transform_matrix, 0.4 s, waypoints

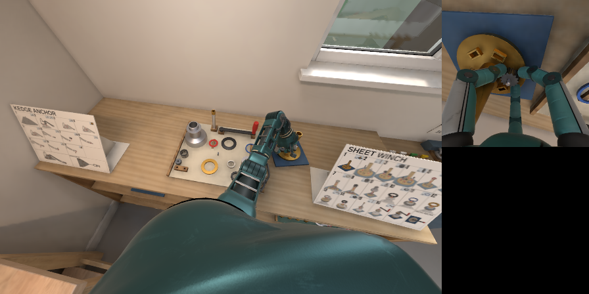R 399 -474 43, 6 -17 -98, 69 72 -8, 27, tips 0 -25 153, 12 7 152, -23 13 154. Base. Camera 97 -24 705, 53 -19 -83, -33 -94 0
matrix: -0.722 0.689 0.058 0.399 0.673 0.720 -0.171 -0.474 -0.160 -0.084 -0.984 0.043; gripper: 0.027; thumb: 0.000 -0.025 0.153; index: 0.012 0.007 0.152; middle: -0.023 0.013 0.154
base: 0.000 0.000 0.000

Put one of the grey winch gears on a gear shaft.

matrix: -0.722 0.689 0.058 0.399 0.673 0.720 -0.171 -0.474 -0.160 -0.084 -0.984 0.044; gripper: 0.028; thumb: 0.000 -0.026 0.153
